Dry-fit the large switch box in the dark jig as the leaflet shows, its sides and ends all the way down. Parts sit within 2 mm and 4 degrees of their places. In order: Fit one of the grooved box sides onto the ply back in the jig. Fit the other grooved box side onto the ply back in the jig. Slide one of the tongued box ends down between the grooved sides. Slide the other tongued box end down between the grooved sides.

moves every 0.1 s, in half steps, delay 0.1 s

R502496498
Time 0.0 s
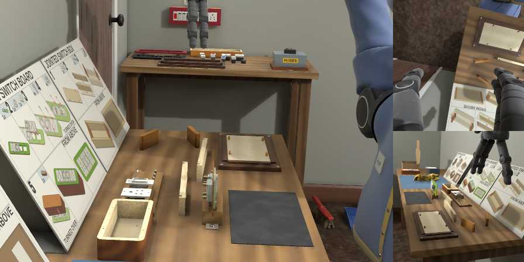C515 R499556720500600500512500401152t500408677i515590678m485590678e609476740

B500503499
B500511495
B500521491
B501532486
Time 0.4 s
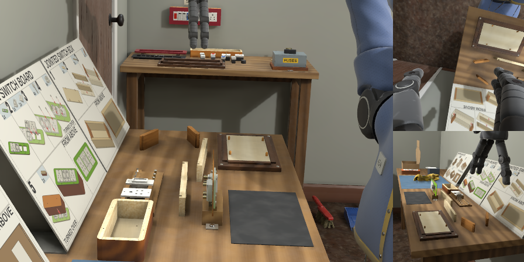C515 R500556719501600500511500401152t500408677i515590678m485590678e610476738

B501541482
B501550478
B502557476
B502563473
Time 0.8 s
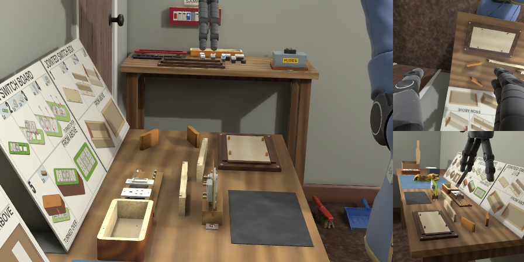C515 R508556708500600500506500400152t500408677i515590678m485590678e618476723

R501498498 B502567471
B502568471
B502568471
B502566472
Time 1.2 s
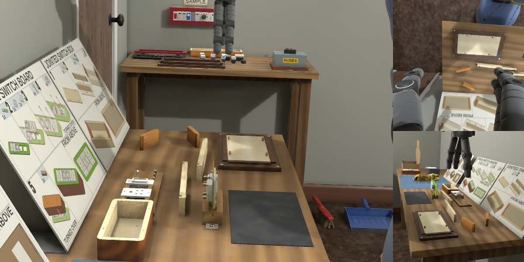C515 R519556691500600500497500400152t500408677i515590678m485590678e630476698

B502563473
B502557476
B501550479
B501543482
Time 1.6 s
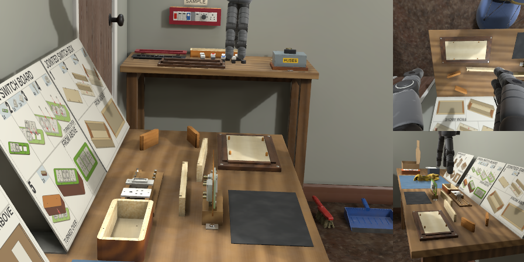C515 R528556675500600500490500401152t500408677i515590678m485590678e639476673

B501533486
B500522490
B500511495
hold
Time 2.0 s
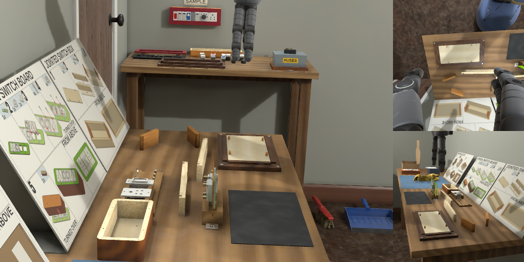C515 R532556667500600500486500401152t500408677i515590678m485590678e643476659

hold
hold
hold
R496502482t500506500i500494500m500494500e497496493
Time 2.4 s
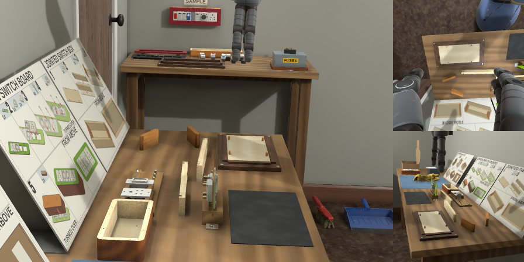C515 R532556667500600500486500401152t500408677i515590678m485590678e643476658

R488512468500496500500t500512500i500488500m500488500e490496493
R474522444500482500500t500511500i500489500m500489500
R464532422498468501500t500509499i500490499m500490499
R459540404498448501500t500507499i500490499m500490499
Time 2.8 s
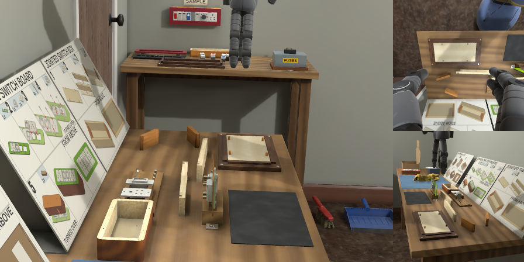C515 R528560659501600500494500400135t500420677i515578679m485578679e641475656

R456542397496430502500t500506500i500489500m500489500
R454542394496422502500t500506500i500488500m500488500
R452542394496420500500t500507500i500488500m500488500e438510508
R454542394496418500500t500508500i500488500m500488500e425520519
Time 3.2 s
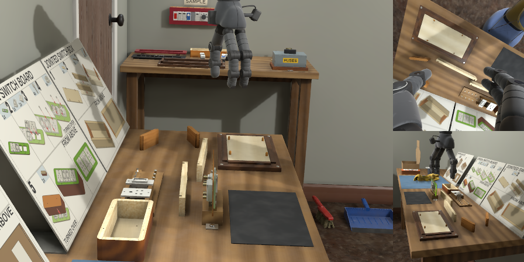C515 R518569638502600500543499410113t500428677i515564678m485564678e631474655

R454542398494420501500t500508500i500488500m500488500e419528524
R454542398495420498500t500509500i500488500m500488500e407532522
R454542398495420498500t500509500i500488500m500488500e394540522
R458540403495428498500t500509500i500488500m500488500e393548525
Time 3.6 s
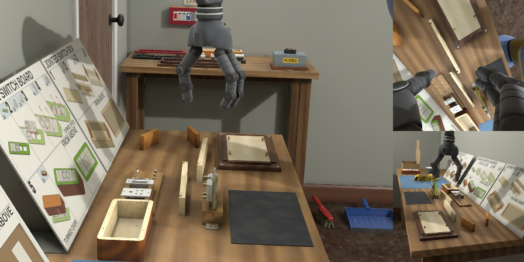C515 R508579616505600499586495449088t500439677i515549678m485549678e613477656

R461538410497434499500t500509500i500488500m500488500e391556525
R466546421497444499500t500510500i500488500m500488500e392562523
R468566429497456499500t500512500i500495500m500495500e394568522
R476572447497472499500t500512500i500495500m500495500e414564519
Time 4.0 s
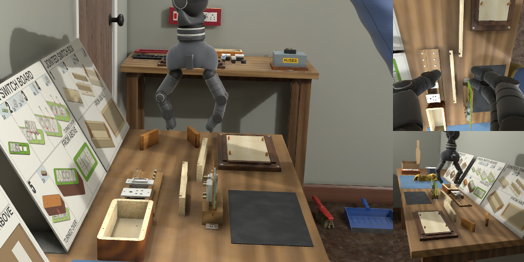C515 R499589598507600500600493493062t500450677i515535678m485535678e589487658

R489560470498488501500t500512500i500496500m500496500e449548519
R499540487t500512500e477530517
R503520497t500506499i500494499m500494499e491516513
R501510497t500503500i500499500m500499500e493510510
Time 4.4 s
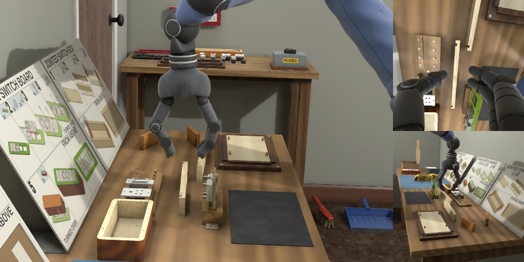C515 R497601592507600500600493502043t500465677i515531678m485531678e577496661

R501504497500500500500t500507498i500495499m500495499e496508506
R502502499t500502500i500502500m500502500
hold
Rt500498501
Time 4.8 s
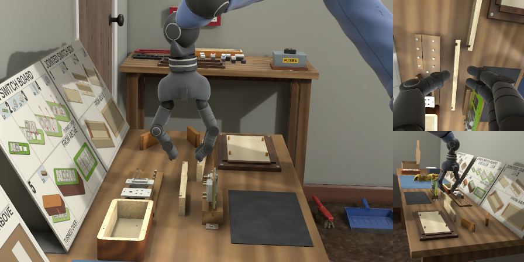C515 R497603592507600500600493502036t500470676i515529677m485529677e576497661

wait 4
R502496495
hold
R503496497
hold
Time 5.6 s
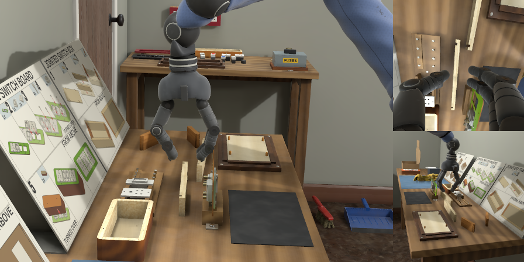C515 R497603592507600500600493502040t500468677i515531678m485531678e576497661

hold
R498510496t500504500i500497500m500497500
R494524496500502500500t500505500i500496500m500496500
R494538496500504500500t500505500
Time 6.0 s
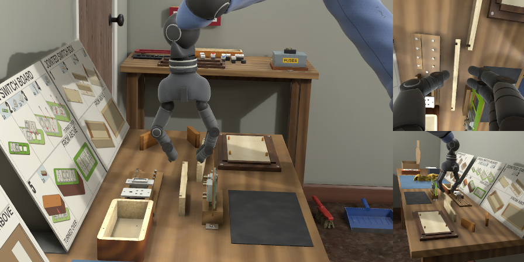C515 R497604592507600500600493502037t500470676i515529678m485529678e576498661

R497544497t500505500i500496500m500496500
R501540497t500505500i500496500m500496500e481528515
R502532499t500505500i500496500m500496500
R502522499t500505500i500496500m500496500
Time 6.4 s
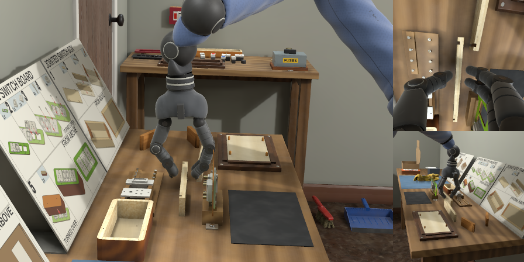C515 R496613592507600500600493500025t500476676i515525678m485525678e572502663

R501512497t500505500i500496500m500496500
R501504497t500505500i500496500m500496500
R501502497t500505500i500496500m500496500
Rt500505500i500496500m500496500
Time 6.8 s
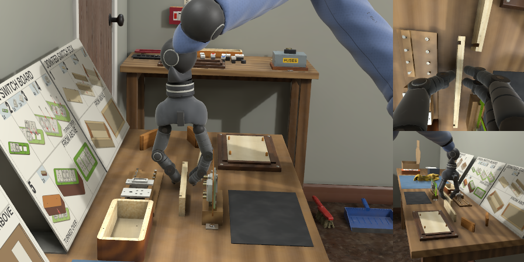C515 R496616592507600500600493500015t500483676i515520678m485520678e571503664

Rt500505500i500496500m500496500
Rt500499500i500496500m500496500
Rt500504498i500498499m500498499
Rt500515493i500490496m500490496
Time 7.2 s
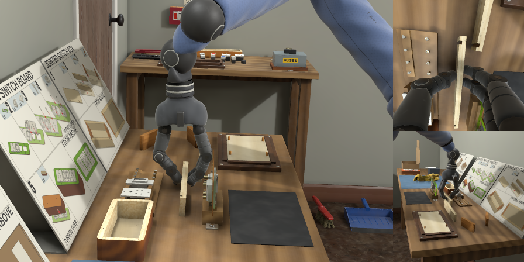C515 R496616592507600500600493500010t500484677i515517678m485517678e570504664

Rt500525487i500484493m500484493
Rt500526486i500481492m500481492
hold
R502494499
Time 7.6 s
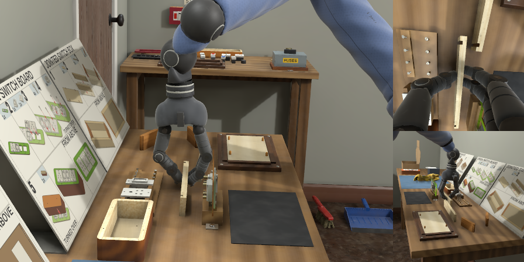C515 R496617592507600500600493500006t500488675i515516677m485516677e570504664

R502484499i500481492m500481492
R502466499
R505438502
R509418509500504500500e534472498
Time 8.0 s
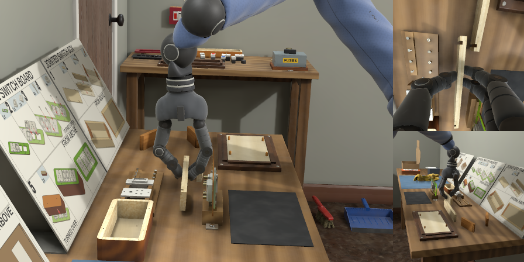C515 R496612592507600500600493500006t500488675i515516677m485516677e572502663

R521422532500524500500e549482517
R532444556500546500500e569480526
R534472559500564500500e566492534
R529488549500572500500e555498530
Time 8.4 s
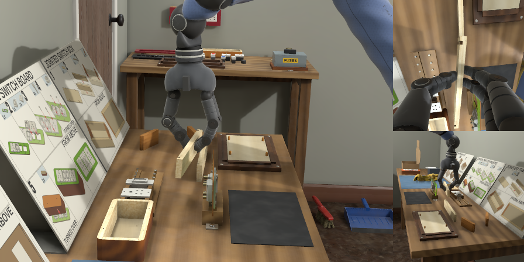C515 R500598601506600498597494477006t500488675i515516677m485516677e583497666

R524498544502576499500e547502527
R523496540502576499500
R523496540500576500500e541516536
R523498540500576500500e547506527
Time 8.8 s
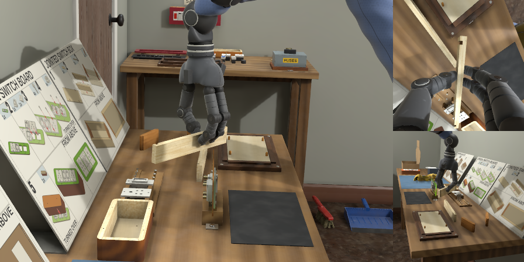C515 R505598610504600495570493429006t500488675i515516677m485516677e595497673

R524496539500576500500e545510528
R524496539502576499500e544518533
R524498539502576499500e547506522
R524498539500576500500e549506522
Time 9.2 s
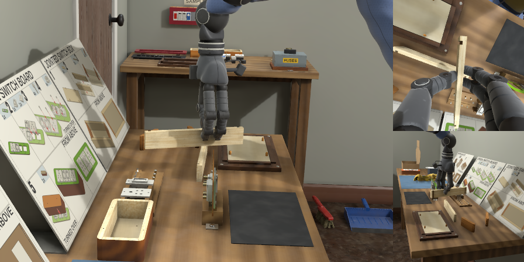C515 R510598620501600494521493402006t500488675i515516677m485516677e605499679

R524496538500576500500e547508522
R523498540500576500500e548502513
R522496538502576499500e545502512
R524496538502574499500e546496505
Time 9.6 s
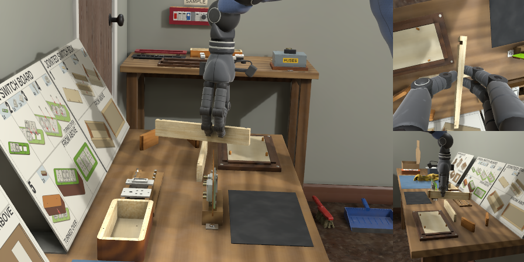C515 R515598628498600494465493407006t500488675i515516677m485516677e615500682

R524498539502576499500e545500508
R524496538502576499500e541504512
R524496538500576500500e541496503
R523496540500576500500e541498503
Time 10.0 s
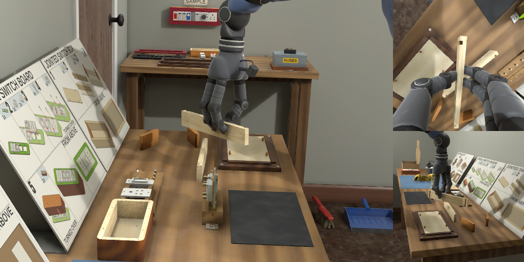C515 R519598637495600496420494440006t500488675i515516677m485516677e625500684

R526496543503576501500e539502504
R529500550502572499500e542496501
R534512561502556499500e547504507
R535526563502536499500e548502505
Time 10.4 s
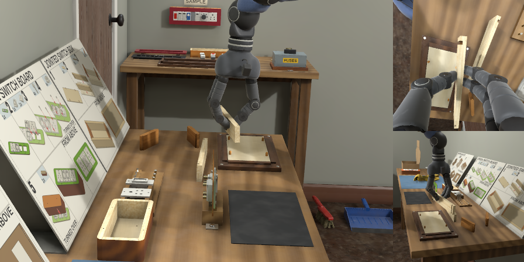C515 R525598648494600499401494490006t500488675i515516677m485516677e634499684

R527538545502518499500e531506506
R513534518e509512511
R503526503e497514512
R502514499e498510510
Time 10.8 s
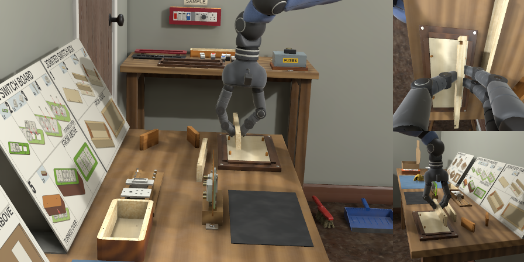C515 R529606656494600500400494501006t500488675i515516677m485516677e640500686

R501504497e501506506
R501500497501500502500e501506506
Re502504505
hold
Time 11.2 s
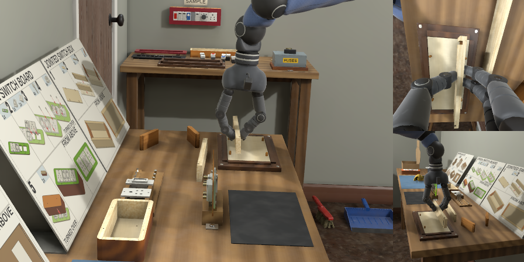C515 R529608656494600500400494501006t500488675i515516677m485516677e640501686

hold
Rt500524488i500480491m500480491
R497498499
R493498499499500498500
R490498498
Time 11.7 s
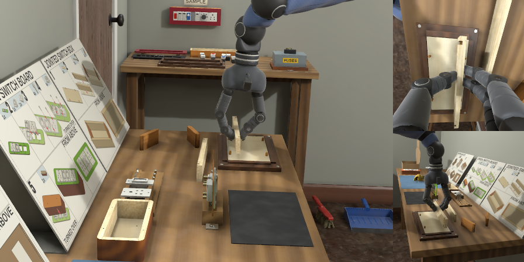C515 R529608657494600500400494501006t500488676i515516677m485516677e640501686

R488498499
R490500498502502499500
R490500498
R494500496
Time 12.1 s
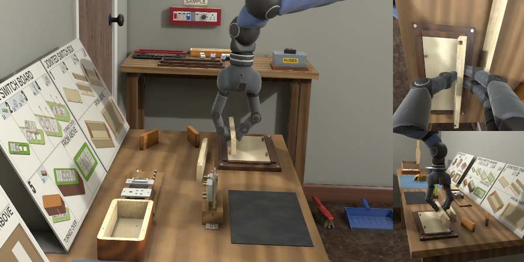C515 R526609656495600500400495502006t500488676i515516677m485516677e636500685

R499500498500500500500
R502502499
R502504499
R501506497
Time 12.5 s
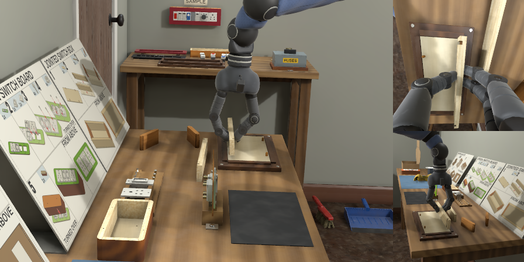C515 R525610657495600500400495502006t500488676i515516677m485516677e635500685

R501506497
R501510497
R501496497
hold
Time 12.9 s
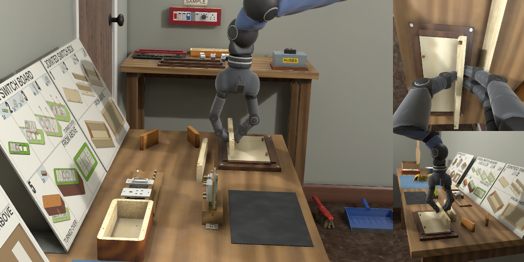C515 R525610656495600500400495502005t500488676i515516677m485516677e635500685

hold
hold
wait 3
R501494497
hold
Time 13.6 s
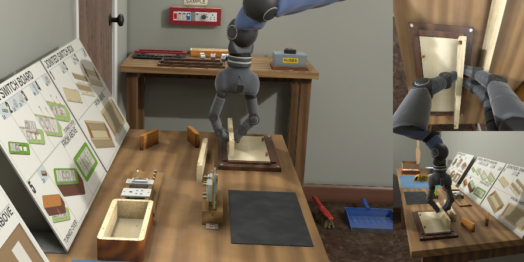C515 R525610656495600500400495502005t500487676i515516677m485516677e635500685

hold
R501500497
R501504497
R501506497
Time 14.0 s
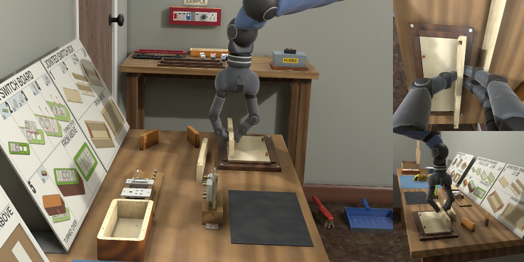C515 R525610656495600500400495502005t500487676i515516677m485516677e634500685

R501510497
R501496497
hold
hold
